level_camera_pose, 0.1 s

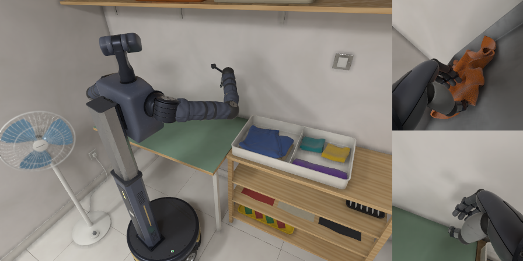R 108 768 1513, -32 88 35, 51 -15 85, 21, tips 15 28 124, 21 65 125, 4 65 125, -13 65 121, -27 67 109. L -634 1082 1778, -1 84 54, -14 53 -84, 38, tips 15 -21 125, 21 -73 126, 4 -74 125, -13 -74 122, -28 -76 109. Base. Camera 1880, -6 60 80, 100 9 0
R527692628468588535551485585021t500500500i500500500m500500500r500500500l500500500 L341771694499584554486553416038t500500500i500500500m500500500r500500500l500500500 B500500500

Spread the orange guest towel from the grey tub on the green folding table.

Rm500501500 L341771694499584554486553416026t500493500i500506500m500506499r500507500l500507500
